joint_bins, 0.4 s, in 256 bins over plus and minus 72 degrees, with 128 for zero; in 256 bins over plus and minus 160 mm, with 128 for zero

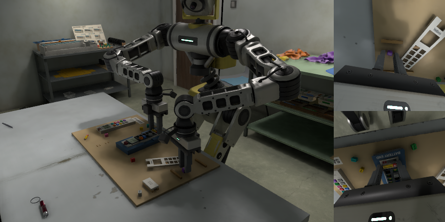R joints 73 8 -96 102 -109 85 94, 323 42 763, 0 0 -100, -4 100 0, 41. L joints 61 65 -81 107 -107 78 33, 394 305 746, -1 0 -100, -19 -98 0, 24. Torso joints 338. Base. Camera 895 872 1250, -56 -74 -38, -79 61 -2

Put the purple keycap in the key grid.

129 128 129 129 129 129 129 96 128 128 128 128 128 128 128 55 128 128 128 128
